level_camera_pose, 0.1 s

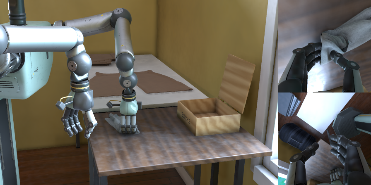R -192 503 1131, -3 100 2, -84 -3 54, 31, tips 0 -25 145, 23 24 147, 0 24 146, -23 24 146. L -39 653 1502, 2 99 14, 12 -14 98, 22, tips 0 24 144, 23 -15 146, 0 -15 146, -23 -15 146. Base. Camera 677, 0 31 95, 100 0 0
R452626533497600502416497554031t500500500i500500500m500500500r500500500 L490663625502599514512486598022t500500500i500500500m500500500r500500500 B500500500

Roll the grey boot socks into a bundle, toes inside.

R452626533497600502416497554032i500501500 L490664626502599513512487598007t500489498i500502499m500503499r500502499
